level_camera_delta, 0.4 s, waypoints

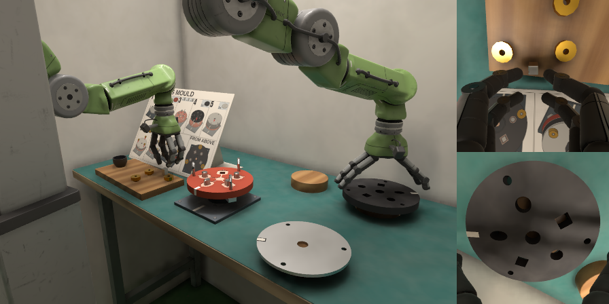R 383 350 768, 0 100 0, -100 0 7, 126, tips 19 -101 127, 18 102 129, -18 102 129, -18 -101 130. L -199 340 991, 0 100 0, -78 0 63, 25, tips 18 21 147, 18 -21 146, -18 -20 146, -18 20 146. Base. Camera 406, -1 30 95, 100 2 0

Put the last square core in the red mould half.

R500500500t500500500i500500500m500500500r500499499 L499522501500497500501t500500500i500500500m500500500r500500500 B500500500
